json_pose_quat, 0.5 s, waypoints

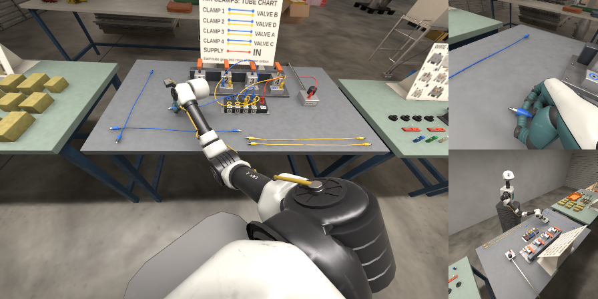R 694 -220 6, 17 47 -87, 94 -34 -1, 0, tips 18 35 106, 19 57 107, 7 44 67, -10 40 59, -21 40 54. Base. Camera 103 -49 503, 43 -38 -82, -59 -80 6
{"arm": {"position": [0.694, -0.220, 0.006], "rotation": [0.151, -0.792, -0.552, -0.211], "gripper": 0.000, "thumb": [0.018, 0.035, 0.106], "index": [0.019, 0.057, 0.107], "middle": [0.007, 0.044, 0.067], "ring": [-0.010, 0.040, 0.059], "little": [-0.021, 0.040, 0.054]}, "base": [0.000, 0.000, 0.000]}

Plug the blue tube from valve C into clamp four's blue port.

{"arm": {"position": [0.685, -0.275, 0.100], "rotation": [0.041, -0.758, -0.629, -0.169], "thumb": [0.019, 0.043, 0.102], "index": [0.021, 0.047, 0.103], "middle": [0.007, 0.044, 0.063], "ring": [-0.010, 0.041, 0.057], "little": [-0.021, 0.041, 0.051]}}
